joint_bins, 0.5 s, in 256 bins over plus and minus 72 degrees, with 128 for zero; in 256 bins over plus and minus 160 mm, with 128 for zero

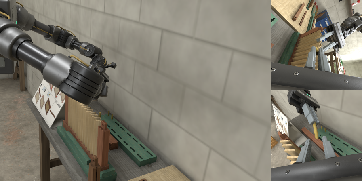R joints 71 47 -106 119 -4 -12 -113, 482 -68 310, 32 83 -46, 93 -36 1, 30. L joints 60 32 -79 88 -33 31 -83, 511 6 318, -14 -95 -29, -67 -12 74, 8. Torso joints 918. Base. Camera 214 -1238 790, 34 87 -35, 94 -33 10

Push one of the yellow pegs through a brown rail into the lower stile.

127 125 128 126 128 127 128 69 128 128 128 128 128 129 128 0 128 128 128 128
